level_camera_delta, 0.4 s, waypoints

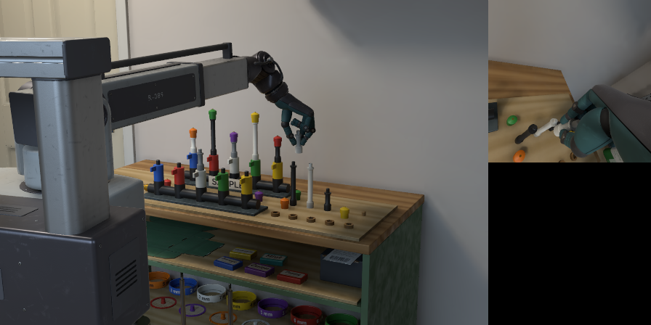R 141 342 1717, 0 100 0, 98 0 18, 5, tips 15 37 122, 24 57 122, 6 58 122, -8 29 64, -17 31 57. Base. Camera 1384, 0 23 97, 100 1 0

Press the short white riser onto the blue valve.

R402485535500500501495t501516493i498494499m500493497r500500499l501500501 B500500500
